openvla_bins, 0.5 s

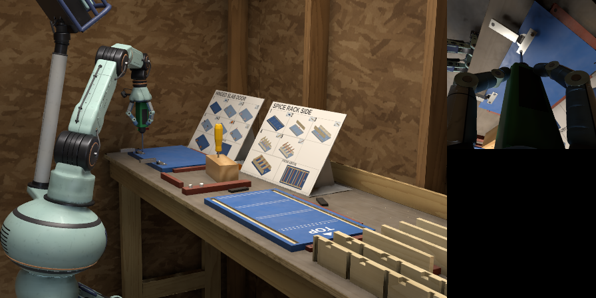R -344 -112 2608, 2 98 19, 88 -11 47, 39, tips 0 -25 145, 27 12 145, -23 17 145. Base. Camera 548, 0 -98 -19

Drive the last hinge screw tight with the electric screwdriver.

128 119 126 129 81 118 44 128 130 127 129 127 130 127 131 131 128 128 128
